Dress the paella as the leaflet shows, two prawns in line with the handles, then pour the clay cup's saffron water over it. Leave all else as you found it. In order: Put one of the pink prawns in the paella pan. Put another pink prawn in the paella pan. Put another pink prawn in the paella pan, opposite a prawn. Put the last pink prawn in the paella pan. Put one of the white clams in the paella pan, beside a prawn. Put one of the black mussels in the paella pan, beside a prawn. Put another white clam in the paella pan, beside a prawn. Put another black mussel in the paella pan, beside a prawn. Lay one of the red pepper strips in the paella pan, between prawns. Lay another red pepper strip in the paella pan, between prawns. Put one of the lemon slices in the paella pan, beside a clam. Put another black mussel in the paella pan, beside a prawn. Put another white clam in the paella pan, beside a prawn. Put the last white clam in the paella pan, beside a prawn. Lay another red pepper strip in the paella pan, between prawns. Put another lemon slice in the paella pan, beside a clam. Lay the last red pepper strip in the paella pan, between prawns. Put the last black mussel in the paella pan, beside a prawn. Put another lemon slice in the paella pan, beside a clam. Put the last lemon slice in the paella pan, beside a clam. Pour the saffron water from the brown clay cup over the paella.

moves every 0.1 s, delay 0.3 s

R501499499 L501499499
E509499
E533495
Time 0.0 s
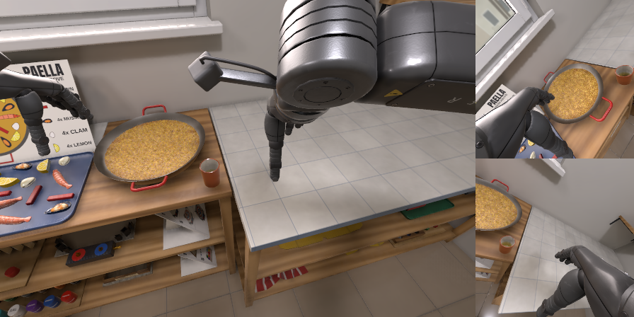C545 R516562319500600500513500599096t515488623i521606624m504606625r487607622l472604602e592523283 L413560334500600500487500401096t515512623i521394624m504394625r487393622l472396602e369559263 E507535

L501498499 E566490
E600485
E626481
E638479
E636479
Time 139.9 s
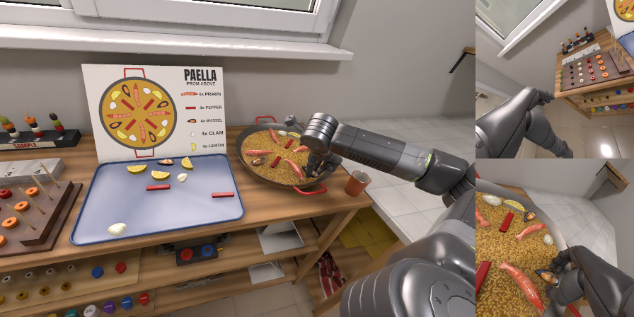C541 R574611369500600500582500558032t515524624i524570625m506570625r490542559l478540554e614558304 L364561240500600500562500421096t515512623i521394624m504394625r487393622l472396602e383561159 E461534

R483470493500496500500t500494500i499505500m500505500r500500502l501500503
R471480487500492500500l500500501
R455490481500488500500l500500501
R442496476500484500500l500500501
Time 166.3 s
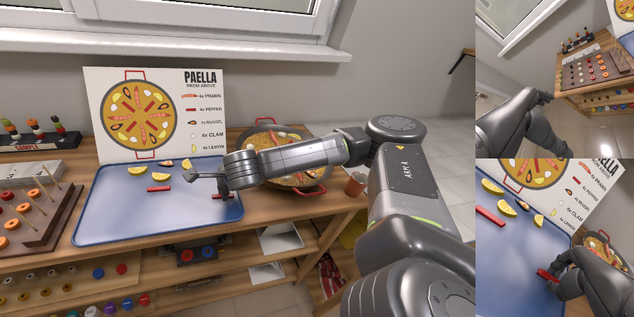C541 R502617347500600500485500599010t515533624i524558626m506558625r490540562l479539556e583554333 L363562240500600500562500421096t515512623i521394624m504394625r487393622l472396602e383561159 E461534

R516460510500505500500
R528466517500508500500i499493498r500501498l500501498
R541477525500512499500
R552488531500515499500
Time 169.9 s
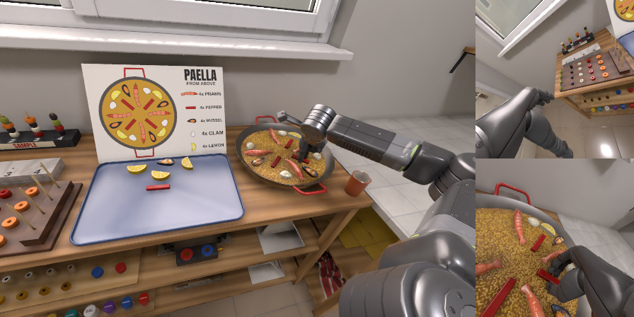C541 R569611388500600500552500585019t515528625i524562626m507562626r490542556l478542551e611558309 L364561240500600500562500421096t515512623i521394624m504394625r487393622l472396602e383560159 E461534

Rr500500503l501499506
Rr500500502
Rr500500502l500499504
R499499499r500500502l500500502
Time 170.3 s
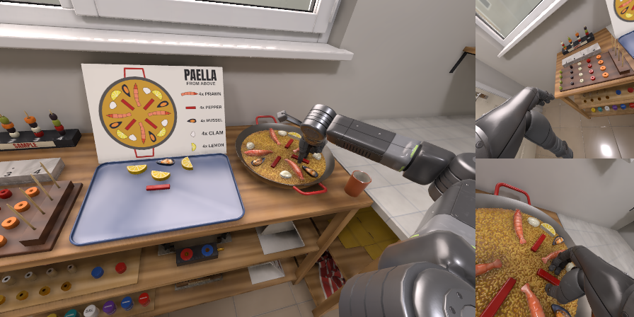C541 R569611388500600500552500585024t515527625i524566626m507566626r490540562l478540556e611558309 L364561240500600500562500421096t515512623i521394624m504394625r487393622l472396602e383560159 E461534

Rr500500502
Rr500500502
hold
hold
R500492500
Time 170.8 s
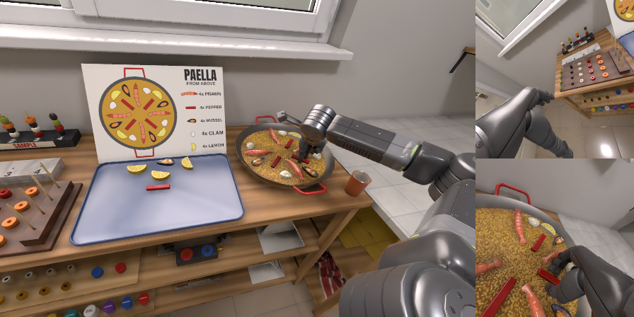C541 R569611388500600500552500585024t515527625i524566626m507566626r490540565l478539560e611558309 L364561240500600500562500421096t515512623i521394624m504394625r487393622l472396602e383560159 E461534

R499483500
R496472499
R490467497500499500500t500498500i500502500m500502500
R477473494500497500500t500493500i500508500m500508500
R463484491500496500500t500492500i500508500
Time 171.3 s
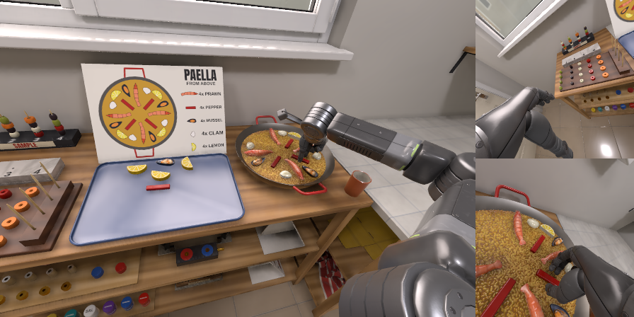C541 R569609388500600500552500586024t515527625i524566626m507566626r490540566l478539560e611558309 L364561240500600500562500421096t515512623i521394624m504394625r487393622l472396602e383560159 E461534

R448493488500494500500
R438498485500493500500
R431499484500492500500e468486531
R428499483500492500500e461483533
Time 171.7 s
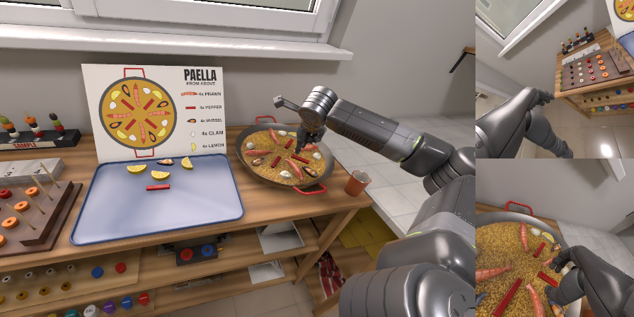C541 R559599386500600500549500587038t515520625i524573626m507573626r490540566l478539560e607555314 L364561240500600500562500421096t515512623i521394624m504394625r487393622l472396602e383560159 E461534

R429498483500492500500
R430500482499492500500
R430500483499492500500
R429499483500492500500e446486525
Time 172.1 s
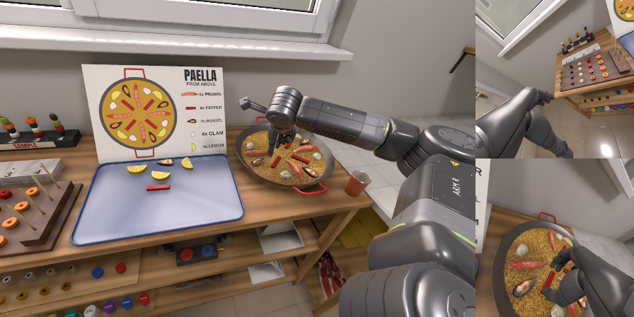C541 R533599380500600501539499592040t515519624i524574626m507574626r490540566l478539560e593550326 L363561240500600500562500421096t515512623i521394624m504394625r487393622l472396602e383561159 E461534

R429499483500492501500e443487521
R430499483500492501500e441489517 Le500500500
R430501483500492501500e438495514
R431505483500492500500e437499510
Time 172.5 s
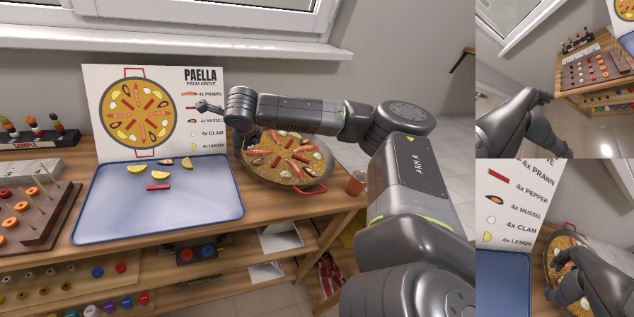C541 R505599374501600500530500596040t515519624i524574626m507574626r490540566l478539560e573545336 L364561240500600500562500421096t515512623i521394624m504394625r487393622l472396602e383560159 E461534

R430511483500492501500e436501505
R433517484500492501500
R441520485500493501500
R450517488500494501500
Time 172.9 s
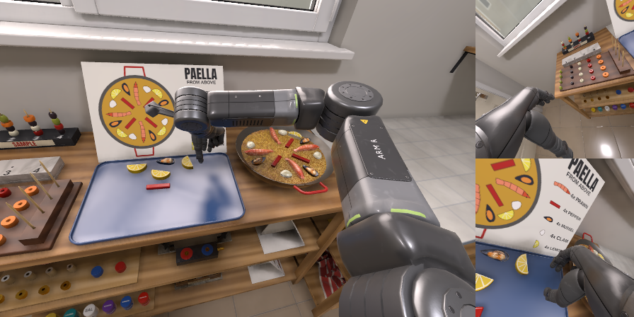C541 R478600367501600500519500598040t515519624i524574626m507574626r490540566l478539560e549543340 L364561239500600500562500421096t515512623i521394624m504394625r487393622l472396602e383560158 E461534

R465509491
R479504494501498500500
R491500497
R498499499500499501500
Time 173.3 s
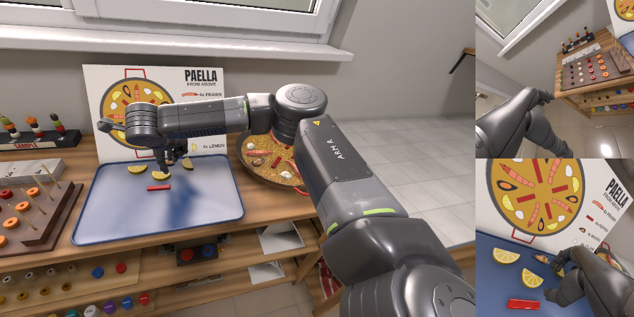C541 R455608362500600499510500599040t515519624i524574626m507574626r490540566l478539560e530547339 L364562240500600500562500421096t515512623i521394624m504394625r487393622l472396602e384560159 E461534

hold
hold
hold
hold
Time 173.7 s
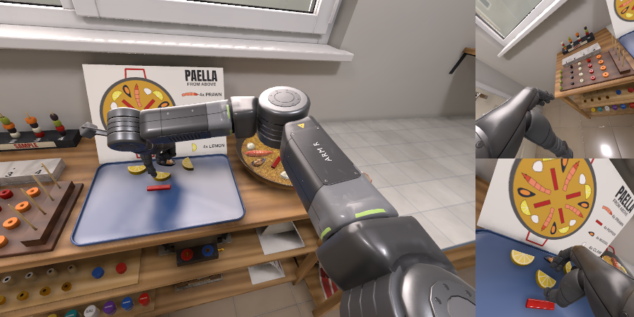C541 R451608361500600500509500600040t515519624i524574626m507574626r490540566l478539560e528548339 L364562240500600500562500421096t515512623i521394624m504394625r487393622l472396602e383560159 E461534

hold
R503499501
hold
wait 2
R501505499
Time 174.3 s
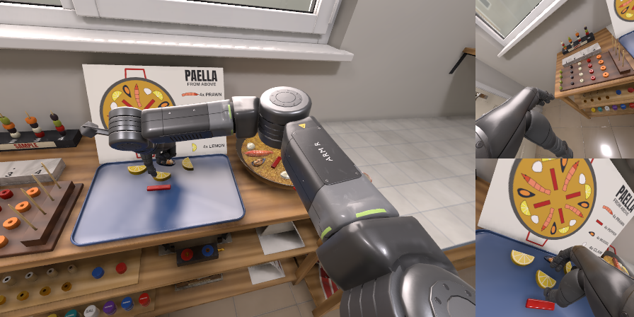C541 R452608362500600500509500600040t515519624i524574626m507574626r490540566l478539560e529548339 L364562240500600500562500421096t515512623i521394624m504394625r487393622l472396602e383560159 E461534

R501511499501500499500e496501499
R502517499
R502517499t500504500i500496500m500496500
R502515500t500506500i500494500m500494500
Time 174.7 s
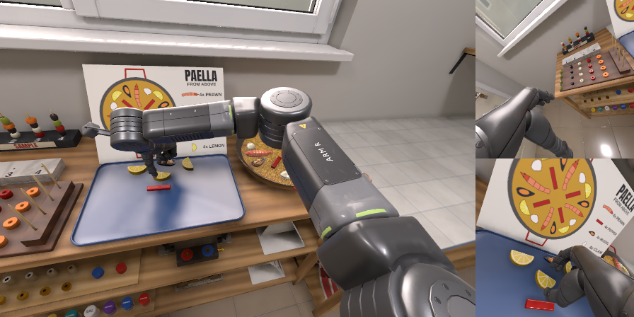C541 R452610361500600500509500600040t515519624i524574626m507574626r490540566l478539560e528549339 L364562240500600500562500421096t515512623i521394624m504394625r487393622l472396602e383560159 E461534

R501509500t500506500i500494500m500494500
R501503500t500505500i500494500m500494500
Rt500505500i500494500m500494500
Rt500501500i500498500m500498500
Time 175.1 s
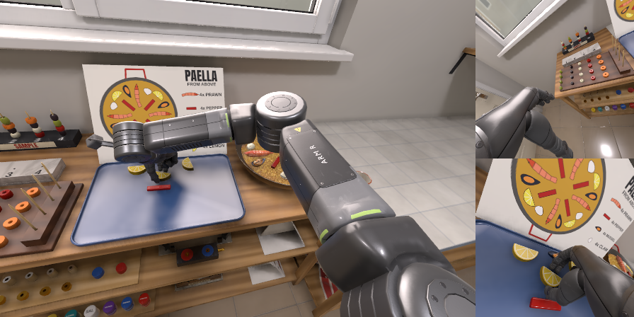C541 R452616361501600500509499600030t515524625i524569626m507569626r490540566l478539560e527551339 L364562240500600500562500421096t515512623i521394624m504394625r487393622l472396602e383560158 E461534

Rt501506499i499497499m500497499l501500499
Rt501511497i499495498m499496497r500500497l501500497
Rt501514496i499494498m499494497
Rr500500497l501500497
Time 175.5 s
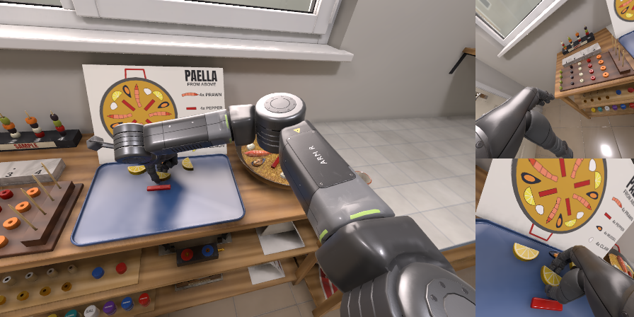C541 R452616361501600501509499600026t515525625i524566626m507566626r490540566l479539560e527551339 L364562240500600500562500421096t515512623i521394624m504394625r487393622l472396602e383560159 E461534

Rt501513497i499492498m500493498r500500497l500500498
Rl500500498
R501495500r500500497l500500498
R501487500499500501500
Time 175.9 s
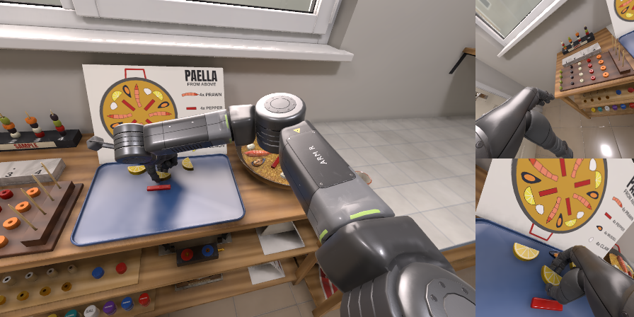C541 R452616361501600501509499600023t515527624i524566625m506565625r490540562l479539556e527551339 L364562240500600500562500421096t515512623i521394624m504394625r487393622l472396602e383560159 E461534

R504474500499501501500r500501497l500501498
R510463501
R522461501500503500500
R536467503500505500500r500501499l500501498e530482503
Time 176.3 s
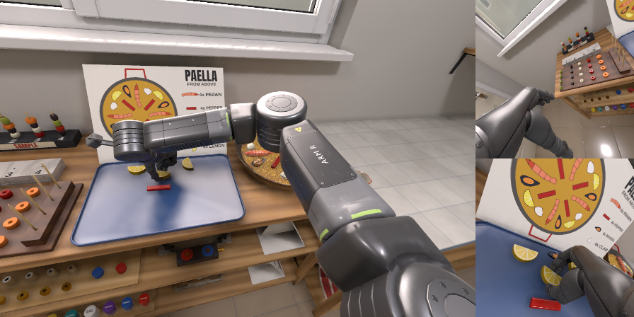C541 R452612361500600500510500600023t515527624i524565625m506565625r490540559l479540554e528549339 L364562240500600500562500421096t515512623i521394624m504394625r487393622l472396602e384560158 E461534

R552478503500508500500e543488504
R566489505500510500500e555495503
R575497505499511500500r499501499e562502500
R579500506499512500500e566503495
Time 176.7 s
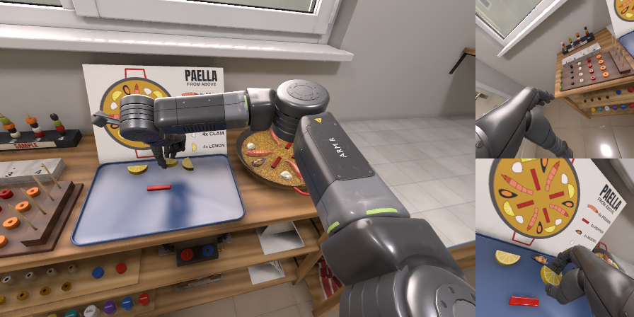C541 R461600362500600500514500599023t515527624i524565625m506565625r490541557l478541552e535544340 L364562239500600500562500421096t515512623i521394624m504394625r487393622l472396602e384560158 E461534

R579500506499512500500e565506490
R579500506500512500500e566506484
R579500506500513499500
R579500505500513499500
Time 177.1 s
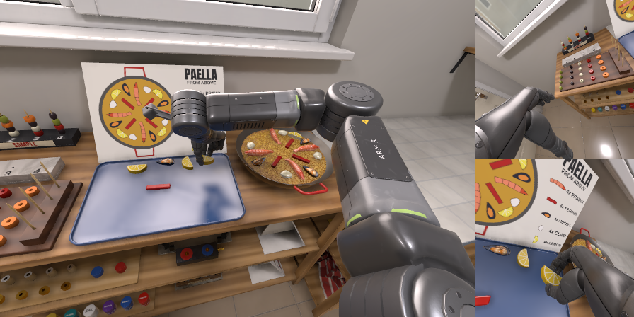C541 R493598364499600500530501595023t515527624i524565625m506565625r490542556l478541551e565543338 L364561239500600500562500421096t515512623i521394624m504394625r487393622l472396602e383560159 E461534

R573505505500511500500
R564511504500510500500
R548512503500507500500
R533508502500505499500
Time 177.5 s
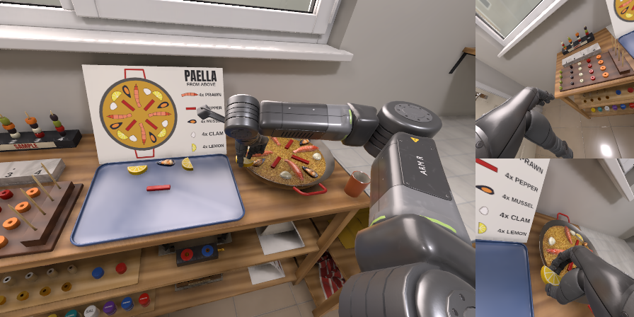C541 R522600366499600500545500589023t515527624i524565625m506565625r490542556l478541551e589549329 L363562240500600500562500421096t515512623i521394624m504394625r487393622l472396602e383561159 E461534

R518503501500503499500
hold
R502500500
hold
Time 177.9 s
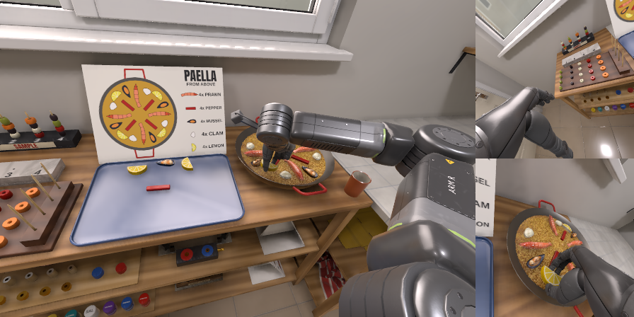C541 R536603367499600500552500585023t515527624i524565625m506565625r490542556l478541551e599553322 L363561240500600500562500421096t515512623i521394624m504394625r487393622l472396602e383561159 E461534

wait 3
R499499499
hold
hold
Rt500514496i499494498m500495498r500501499
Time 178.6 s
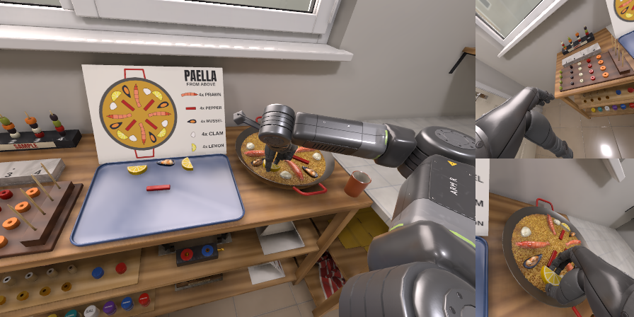C541 R537604367500600500552500585023t515527624i524565625m506565625r490542556l478541551e599553322 L363561240500600500562500421096t515512623i521394624m504394625r487393622l472396602e383561159 E461534

hold
hold
R500504500
R500510501
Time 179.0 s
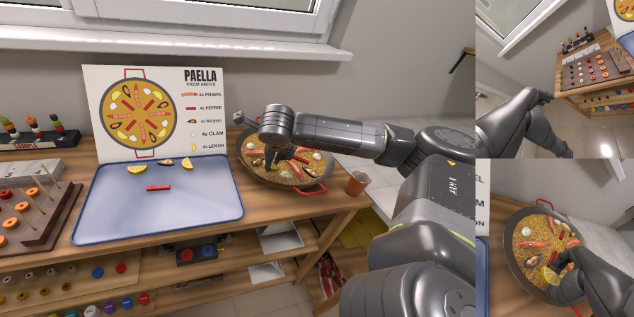C541 R537604367500600500552500585023t514527624i523565625m507565625r490543556l478541551e599553322 L363561240500600500562500421096t515512623i521394624m504394625r487393622l472396602e383561159 E461534

R500515501
R500516501
R500512500
R500508499t501509498i500495499
